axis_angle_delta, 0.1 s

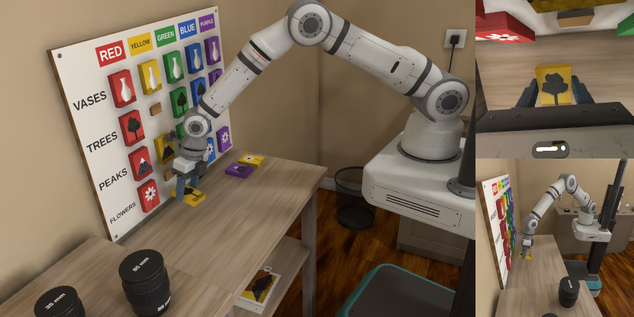R 570 476 841, 20 19 -96, 23 -96 -14, 55. Camera -200 1028 1436, 62 -63 -47, -74 -66 -9

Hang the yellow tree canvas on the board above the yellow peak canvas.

position: 0.3 0.0 3.1; rotation: 0.76 -0.63 0.16 9.5; gripper: 5.4
